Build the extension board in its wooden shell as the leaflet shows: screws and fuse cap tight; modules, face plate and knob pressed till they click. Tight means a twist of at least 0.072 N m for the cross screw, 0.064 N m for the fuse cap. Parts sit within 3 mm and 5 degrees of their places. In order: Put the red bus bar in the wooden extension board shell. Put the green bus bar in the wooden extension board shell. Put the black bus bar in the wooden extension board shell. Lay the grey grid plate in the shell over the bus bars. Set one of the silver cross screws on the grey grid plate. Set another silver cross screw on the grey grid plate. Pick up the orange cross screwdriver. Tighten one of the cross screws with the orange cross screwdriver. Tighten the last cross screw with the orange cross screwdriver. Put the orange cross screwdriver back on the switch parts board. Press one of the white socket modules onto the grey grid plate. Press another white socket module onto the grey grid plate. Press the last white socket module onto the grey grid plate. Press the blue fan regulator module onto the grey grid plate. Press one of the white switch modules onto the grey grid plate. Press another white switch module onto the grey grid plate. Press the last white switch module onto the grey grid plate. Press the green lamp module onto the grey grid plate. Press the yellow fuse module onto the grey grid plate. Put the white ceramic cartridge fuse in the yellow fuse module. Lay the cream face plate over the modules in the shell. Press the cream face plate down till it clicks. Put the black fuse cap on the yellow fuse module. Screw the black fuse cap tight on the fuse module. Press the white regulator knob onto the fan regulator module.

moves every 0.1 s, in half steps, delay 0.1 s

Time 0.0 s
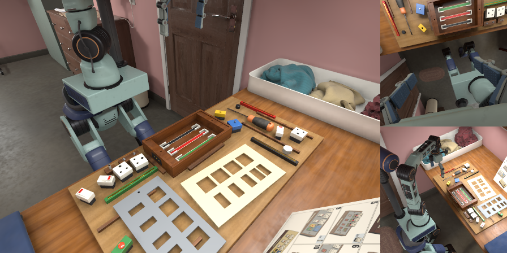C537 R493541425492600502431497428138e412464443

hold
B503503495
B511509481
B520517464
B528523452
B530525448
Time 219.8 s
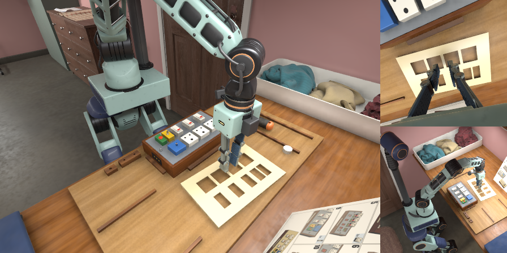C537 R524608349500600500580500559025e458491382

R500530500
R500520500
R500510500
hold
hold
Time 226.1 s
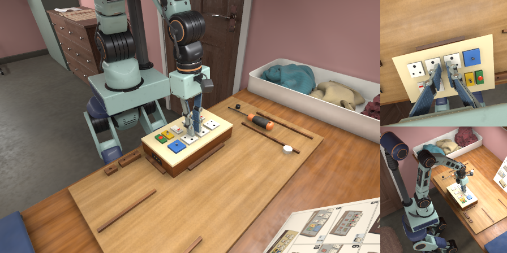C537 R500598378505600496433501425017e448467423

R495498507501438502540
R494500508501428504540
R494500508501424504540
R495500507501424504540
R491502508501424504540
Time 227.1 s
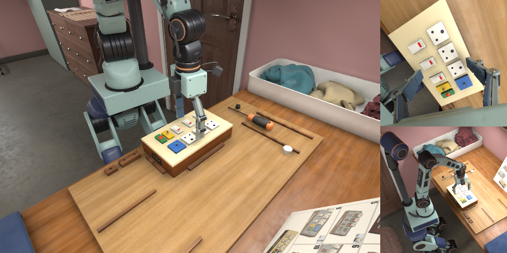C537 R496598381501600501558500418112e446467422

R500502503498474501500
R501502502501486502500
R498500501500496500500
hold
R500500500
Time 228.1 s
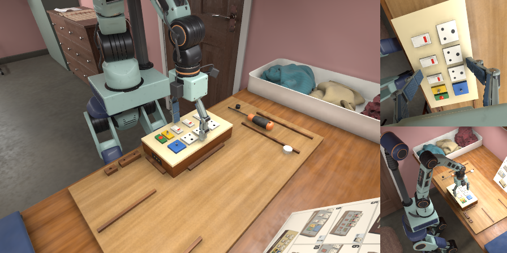C537 R496603382500600500568500426112e448468419

R500514500
R500520500
R500522500
R500524500
R500524500
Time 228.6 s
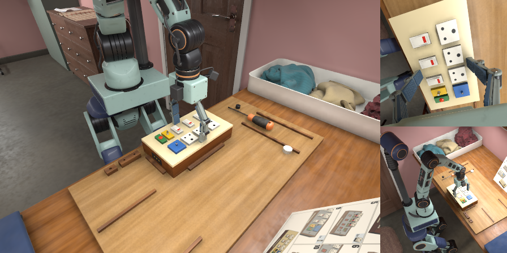C537 R496604382500600500568500426115e449469418

R500522500
R500512500
R500502500
R500502500
hold
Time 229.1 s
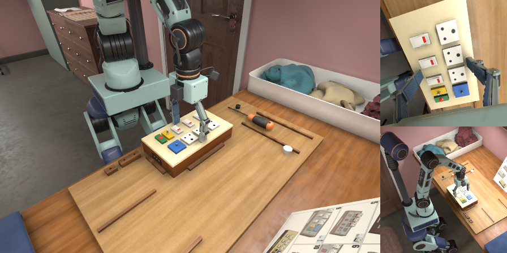C537 R496603382500600500568500426112e448469418

hold
R500480500
R504456505
R525444526500496500500
R548450551500492500460
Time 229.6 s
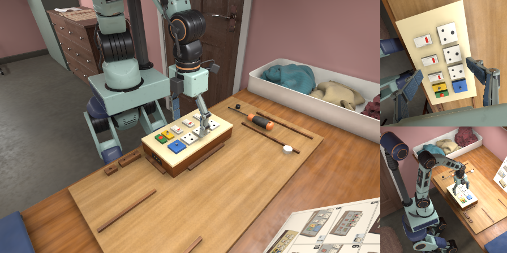C537 R497597383500600500568500427112e446467422

R568470573500490500460
R580490587501490502460
R587500592501488502460
R588502593502488499460
R588500593502488499460
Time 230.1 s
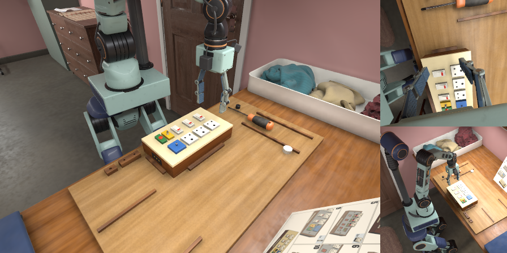C537 R520591407499600500576500435067e453468425

R588500591502488499466
R588504591502488499500
R584510589500490497500
R572530578500490497500
R553546557502490499500
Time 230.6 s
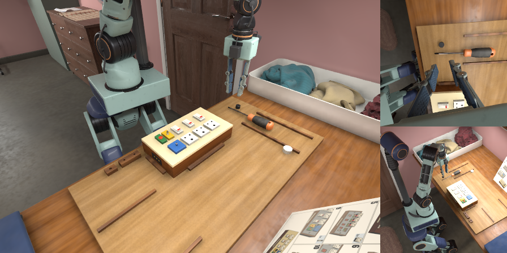C537 R543594432499600500582501443033e471475423

R530548530502494499500
R513538510500496497500
R504520502
hold
R499500498
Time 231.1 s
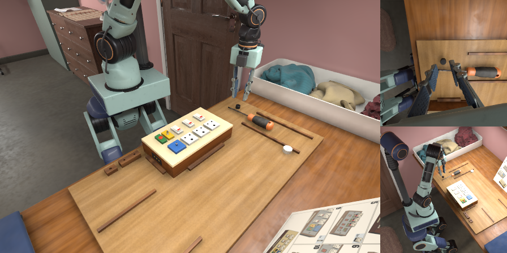C537 R547603436499600500584500446033e479479422

hold
hold
hold
R498512501
R500524503
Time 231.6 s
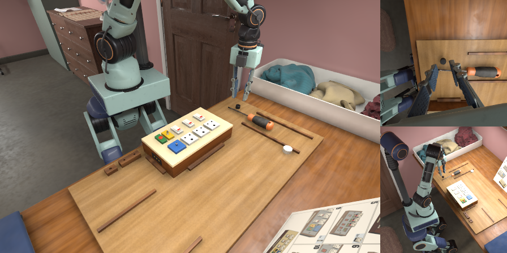C537 R547603436500600500584500446033e479479422

R501536502
R500540500
R500534500
R498522501
R500510500
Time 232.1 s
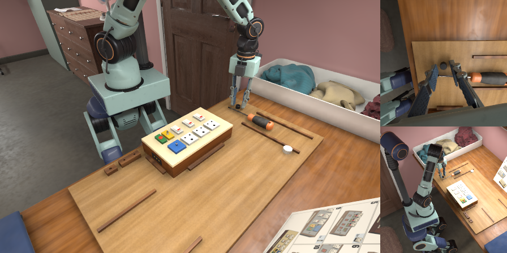C537 R547612436500600500584500446033e484483421

hold
hold
R500500500500500500467
hold
hold
hold
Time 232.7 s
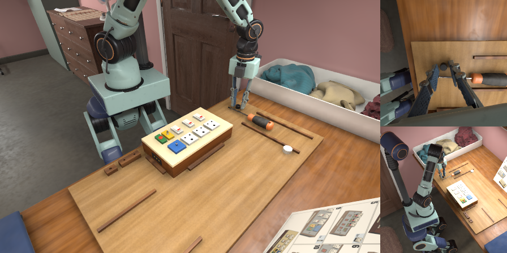C537 R547613436500600500584500446019e484483421

hold
hold
hold
hold
R500478500
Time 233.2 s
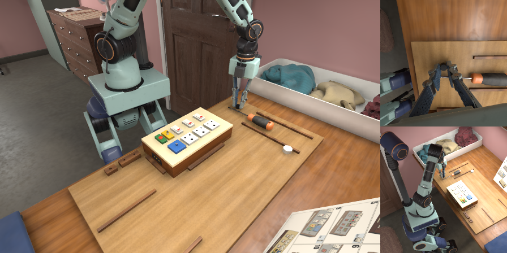C537 R547613436500600500584500446017e484483421

R499452498
R492426494500498500500
R483414486501494502500
R459422466501492502500
R436442444501492502500
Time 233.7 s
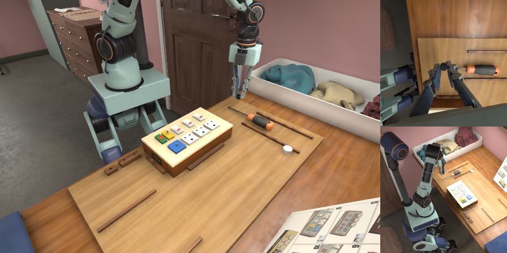C537 R544596434500600500586500449017e470474423

R420470431501492502500
R415492425500490503500
R412500422500490503500
R412500422498492501500
R412500422498492501500
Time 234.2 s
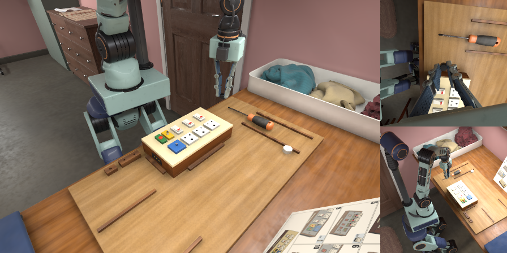C537 R525590416500600501590500455017e453468426

R412502422498490501500
R413502424500490503500
R413500424500492503500
R415500425498492501500
R417500426498490501500
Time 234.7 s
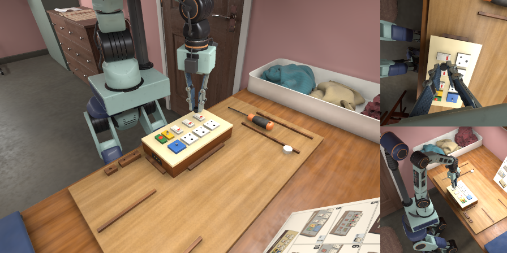C537 R500590395501600501593500463017e442465432

R423504432498492501500
R436508441498494501500
R457514460498494501500
R475516476
R490510491
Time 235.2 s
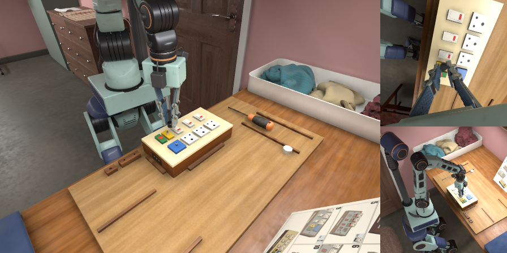C537 R481592378501600501595499470017e439465430

hold
R500500500
hold
hold
R500504500
R499508498500498500500
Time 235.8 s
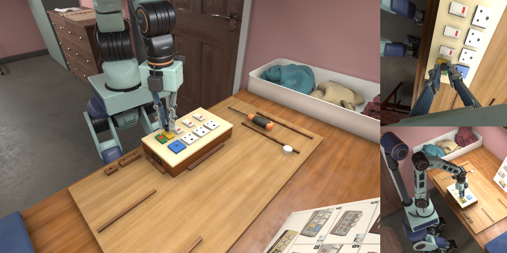C537 R480593377500600500595500470017e440465430

R499512498
R498512501
R498510501
R500510500
R502510499
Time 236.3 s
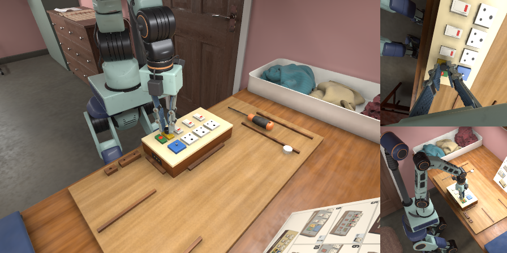C537 R480596377500600500596500471017e440465427

R500500500
hold
hold
hold
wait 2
R500502500500548500500
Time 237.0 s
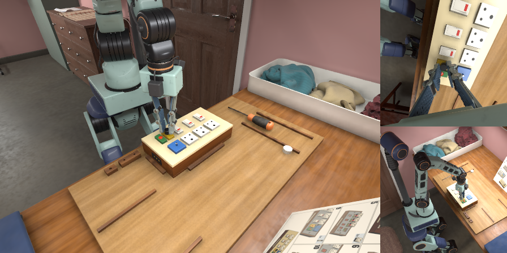C537 R480596377500600500596500471017e440465428

R502504499500596500500
R502504499500610500500
R502504499500612500500
R500504500500614500500
R500504500500614500500
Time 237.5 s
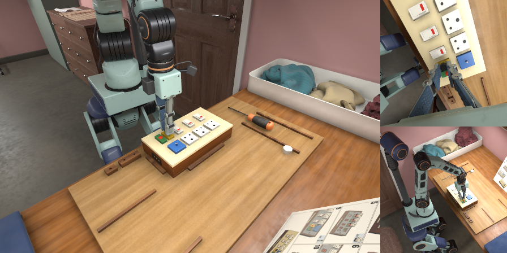C537 R480596377500600500547500412017e441465428

R500504500500612500500
R500504500500612500500
R500504500500612500500
R499504498500614500500
R499504498500614500500
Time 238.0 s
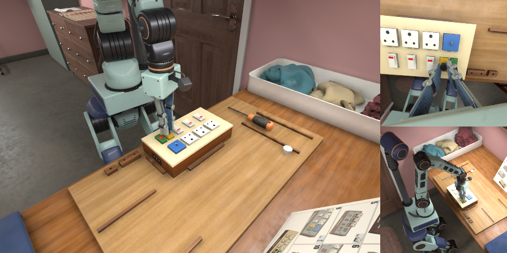C537 R480596377500600500437500423017e441466428

R500504500500614500500
R500504500500614500500
R500504500500614500500
R500504500500614500500
R500504500500614500500
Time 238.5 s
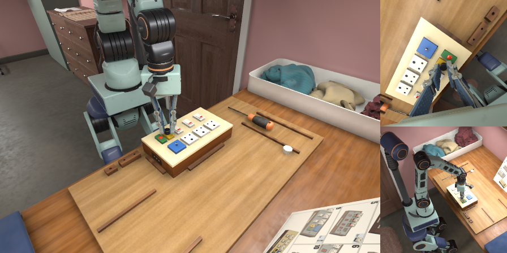C537 R480597377500600501402500520017e442466428

R500504500500612500500
R500504500500612500500
R500504500500614500500
R500504500500612500500
R500504500500596500500
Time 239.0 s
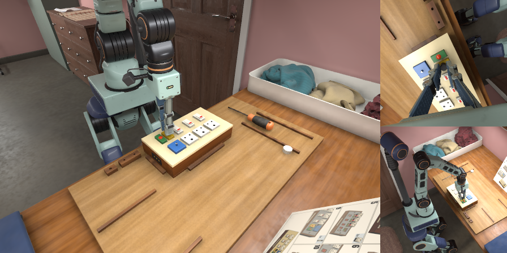C537 R479597377500600500470500595017e442465429

R500504500500576500500
R500504500500542500500
hold
hold
R500500500
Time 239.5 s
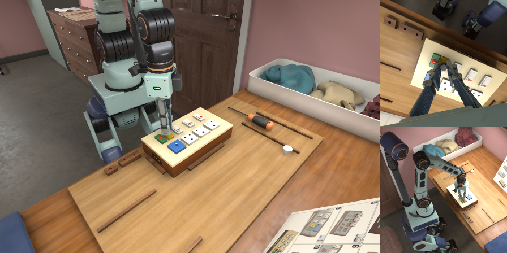C537 R479597377500600500515500599017e442465429

hold
hold
hold
R500500500500500500510
hold
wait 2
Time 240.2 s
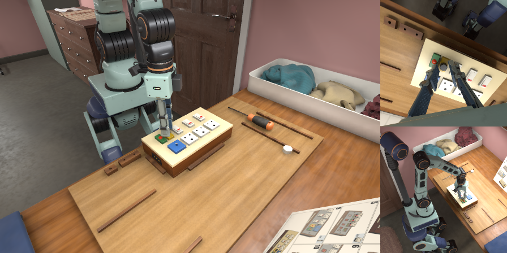C537 R479597377500600500515500599028e442465429

R500500500500498500500
R500500500500464500500
R500500500500420500500
R500500500500398500500
R501500502500392500500
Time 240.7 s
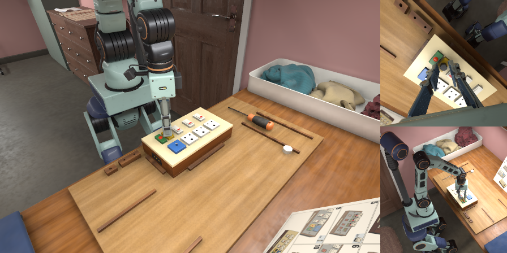C537 R479597377500600500475500597028e442465429

R500500500500392500500
R500500500500390500500
R500500500500392500500
R500500500500390500500
R499500498500392500500
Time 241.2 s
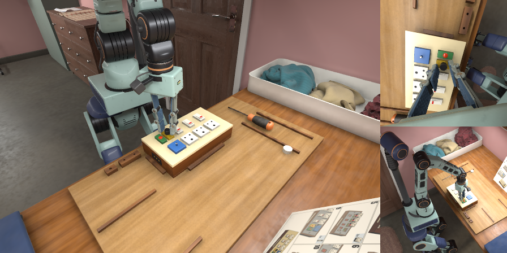C537 R479597377500600500402500517028e442465429

R500500500500392500500
R500500500500390500500
R500500500500390500500
R502500499500392500500
R502500499500390500500
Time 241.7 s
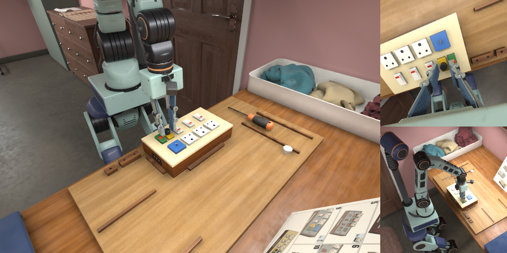C537 R480597377500600501427501431028e441465428

R500500500500390500500
R500500500500392500500
R500500500500392500500
R500500500499390498500
R500500500499390498500
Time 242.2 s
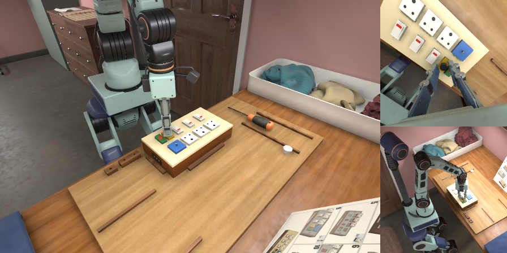C537 R480597377500600501533501406028e441466428

R500500500500392500500
R500500500500392500500
R500500500500394500500
R500500500500418500500
R500500500500450500473
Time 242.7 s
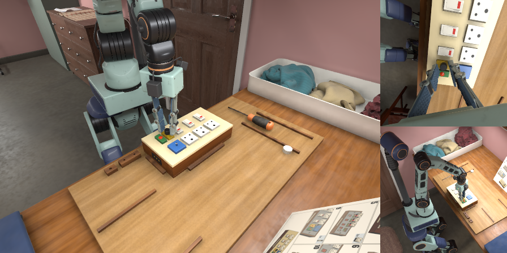C537 R480597377500600501596500473028e441466427

R500500500500476500500
hold
hold
hold
hold
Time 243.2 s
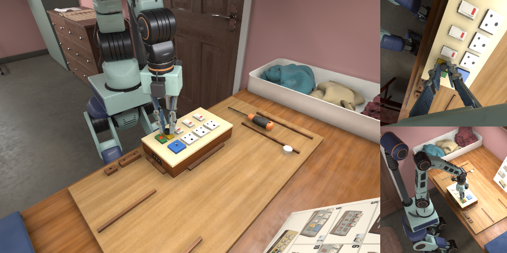C537 R480597377500600501599500483018e441466427

hold
hold
R500502500500548500500
R500502500500596500500
R500502500500610500500
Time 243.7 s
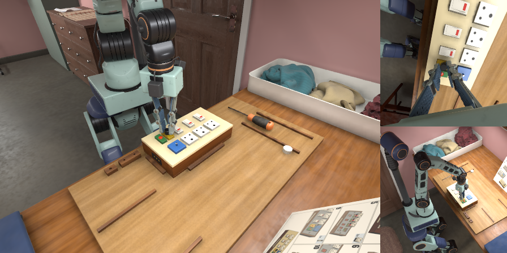C537 R480597377500600501586500450017e441466428

R500502500500610500500
R500502500500612500500
R500502500500612500500
R500502500500614500500
R500502500501614502500
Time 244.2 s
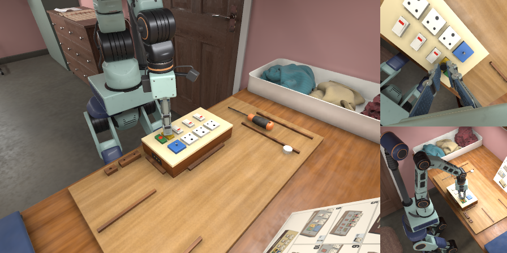C537 R480597377500600500508500400017e441465428

R500502500501612502500
R500502500500612500500
R500502500500612500500
R500502500500614500500
R500502500500614500500
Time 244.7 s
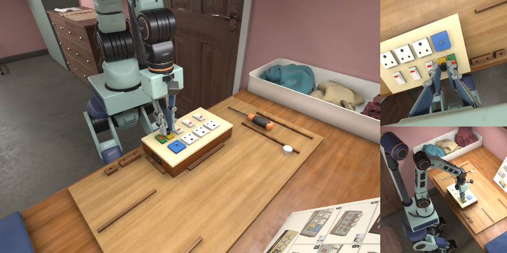C537 R480597377500600500411500454017e442465428

R500502500502614499500
R500502500502612499500
R500502500500612500500
R500502500500614500500
R500502500500614500500
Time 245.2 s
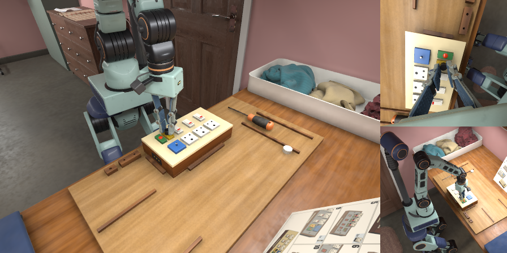C537 R479597377500600500418500557017e442466428

R500502500500612500500
R500502500500612500500
R501502502500610500500
R501502502500598500500
R501502502500560500500
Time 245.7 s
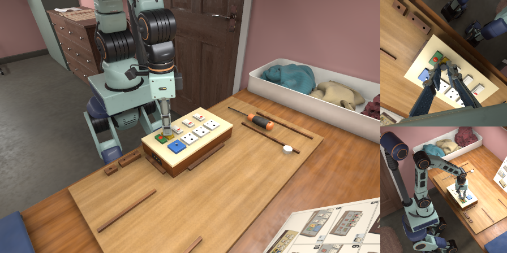C537 R479597377499600500507500600017e443466429

hold
hold
hold
R500502500500500500510
hold
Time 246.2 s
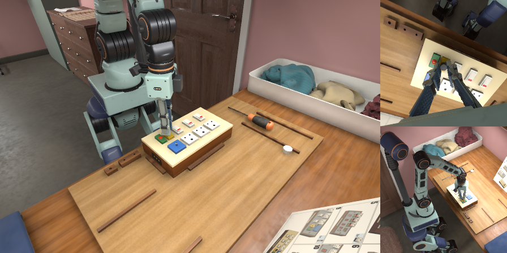C537 R480597377499600500516500599018e443466429

hold
hold
R500498500500474497500
R500498500502430499500
R500498500500402500500
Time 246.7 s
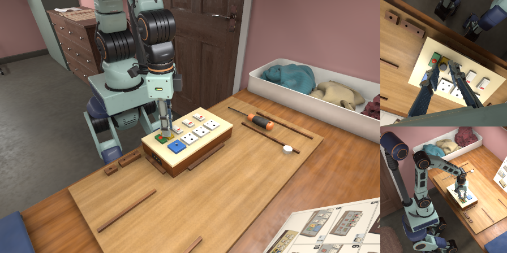C537 R479597377500600501500499600028e443466429

R500500500500394500500
R500500500500390500500
R500500500500392500500
R500500500500390500500
R500500500500390500500
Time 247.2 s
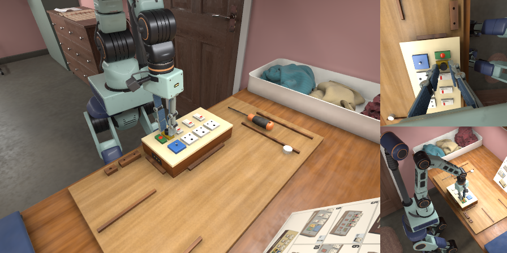C537 R480597377500600500410499543028e442466428

R500500500500392500500
R500500500500392500500
R499500498500392500500
R499500498500390500500
R500500500500390500500
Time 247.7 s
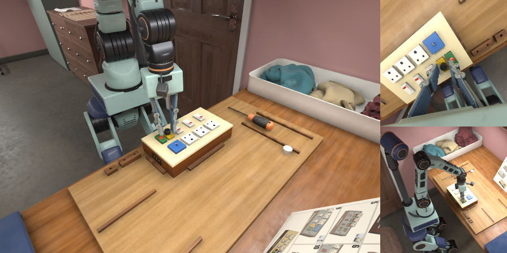C537 R479597377500600500417500444028e442466428

R500500500500392500500
R500500500500392500500
R500500500500390500500
R500500500500392500500
R500500500500392500500
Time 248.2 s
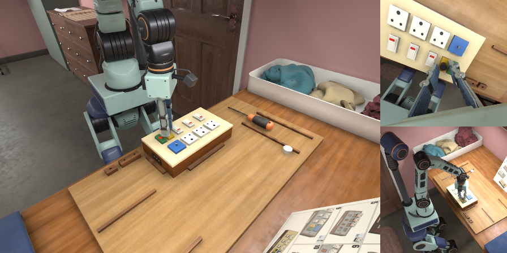C537 R479597377500600500507500400028e442466428

R500500500500392500500
R500500500500392500500
R500500500500392500500
R502500499500390500500
R500500500500408500500
